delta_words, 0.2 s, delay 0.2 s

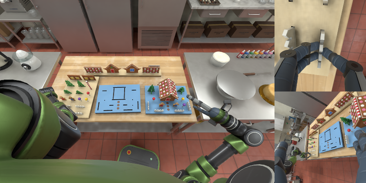R 285 526 253, -57 36 74, 60 80 7, 126, tips 0 -75 146, 12 74 147, -12 74 147. L -611 904 338, 0 100 8, -4 8 -100, 2, tips 0 10 144, 12 -8 146, -12 -8 146. Base. Camera 1795, 0 86 51, 100 0 0

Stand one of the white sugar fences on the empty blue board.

R right 0t500500500 L up 19 close 2t500486494i500510495m500512495 B500500500
